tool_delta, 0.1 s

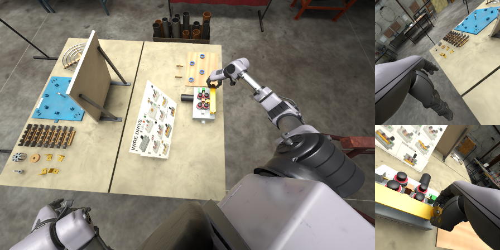R 173 723 514, 0 100 -1, -96 0 26, 23, tips 13 26 124, 22 63 125, 5 65 125, -11 40 61, -27 38 55. L -441 554 -147, 0 100 0, 99 0 -17, 96, tips 15 12 123, 26 -105 124, 5 -106 125, -16 -106 122, -40 -102 103. Base. Camera 842, 0 95 31, 100 0 0

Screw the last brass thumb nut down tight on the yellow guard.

R499500500500500522484t506536484i499482493m500480491r500500498l500501498 L501500500500500500500 B500500500
